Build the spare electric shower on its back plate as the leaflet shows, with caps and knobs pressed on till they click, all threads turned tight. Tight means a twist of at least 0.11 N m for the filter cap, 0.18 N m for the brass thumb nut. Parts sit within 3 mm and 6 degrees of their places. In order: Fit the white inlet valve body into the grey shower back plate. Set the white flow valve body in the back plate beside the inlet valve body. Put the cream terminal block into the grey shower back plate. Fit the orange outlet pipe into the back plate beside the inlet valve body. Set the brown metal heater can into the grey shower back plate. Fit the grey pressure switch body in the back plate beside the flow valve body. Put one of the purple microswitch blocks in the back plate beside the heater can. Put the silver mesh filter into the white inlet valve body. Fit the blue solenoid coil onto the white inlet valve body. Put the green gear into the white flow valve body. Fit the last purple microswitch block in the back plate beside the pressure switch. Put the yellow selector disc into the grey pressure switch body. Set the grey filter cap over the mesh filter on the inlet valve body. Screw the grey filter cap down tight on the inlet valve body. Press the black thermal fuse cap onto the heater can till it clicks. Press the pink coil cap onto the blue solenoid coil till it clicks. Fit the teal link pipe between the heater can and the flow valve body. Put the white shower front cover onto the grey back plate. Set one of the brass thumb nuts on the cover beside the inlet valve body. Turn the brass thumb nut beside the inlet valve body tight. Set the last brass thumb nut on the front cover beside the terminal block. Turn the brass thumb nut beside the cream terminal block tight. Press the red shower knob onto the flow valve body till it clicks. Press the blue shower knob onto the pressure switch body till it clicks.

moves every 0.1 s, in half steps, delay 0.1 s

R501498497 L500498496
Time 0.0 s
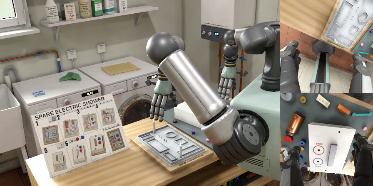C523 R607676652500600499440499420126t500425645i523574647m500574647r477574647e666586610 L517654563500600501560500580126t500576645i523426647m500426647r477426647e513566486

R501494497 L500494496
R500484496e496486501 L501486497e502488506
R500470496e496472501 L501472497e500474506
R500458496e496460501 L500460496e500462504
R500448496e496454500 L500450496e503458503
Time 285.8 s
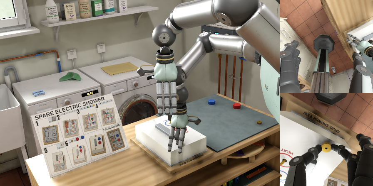C523 R533699569500600498449499414019t500481644i523578644m500517646r477586642e572599625 L515618506500600500504500600126t500576645i523426647m500426647r477426647e554530440

R502498499502612499500t500509497i500500501m500485495e497502499
R502498499500614500500t500503499i500500501m500495498
R502500499500604500500t500499500i500499500m500501500
R504500499500566500500i500499500
Rt500499500m500501500
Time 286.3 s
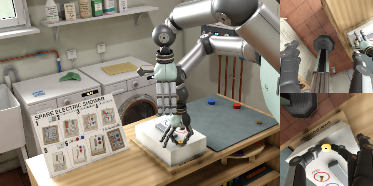C523 R533699569500600499400500491020t500480645i523578645m500518646r477586642e573601625 L515618506500600500504500600126t500576645i523426647m500426647r477426647e554530440

R503498497
Rt500497500i500504498m500503500r500502499
Rt500494500i500511495m500505500r500507495
Rt500494500i500514492m500505500r500508494
Rt500497500i500514492m500503500
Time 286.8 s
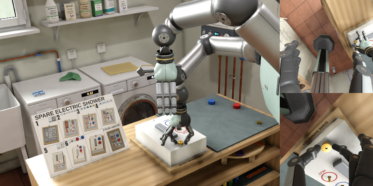C523 R533699569500600499401500511029t500476645i523584642m500523647r477589640e573602626 L515618506500600500504500600126t500576645i523426647m500426647r477426647e554530440

R501498497500494500500i500513491r500512490
R501498497503454501500i500510493
R501496497503410501500i500508494e492490496
R504496499502390499500i500505496r500507494
R502496499500386500500r500506495
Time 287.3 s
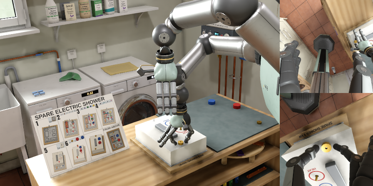C523 R533699569500600500405500467033t500474645i523601631m500524647r477596635e572601625 L515618507500600500504500600126t500576645i523426647m500426647r477426647e554530440

R502498499500384500500i500501499r500506495e497492499
R502498499500384500500
R501498497500386500500
R502498499500388500500r500502498e495488498
R502498499501386502500
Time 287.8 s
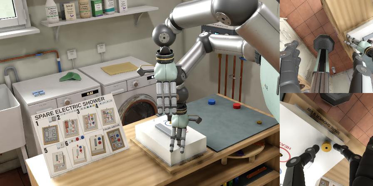C523 R533699569500600499473499404033t500474645i523601631m500524647r477602630e572599625 L515618507500600500504500600126t500576645i523426647m500426647r477426647e554530440

R501498497501384502500
R504498499500384500500r500502498
R502498499500384500500
R502498499500386500500e492488495
R503498497500386500500i500502498
